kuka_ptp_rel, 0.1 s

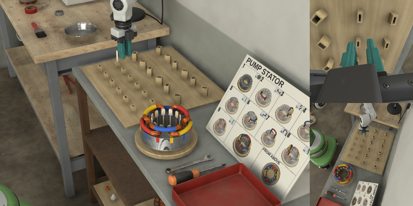R joints -64 83 112 116 -74 -73 26, 676 40 126, 0 0 -100, -99 -15 0, 21. Torso joints 531. Base. Camera -131 -1470 1007, 44 71 -55, 84 -54 -1

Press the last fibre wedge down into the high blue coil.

PTP_REL {A1 -3.54, A2 -0.67, A3 -0.90, A4 -2.44, A5 -0.51, A6 -0.44, A7 9.83}
SET_torso({t1 -1.2})
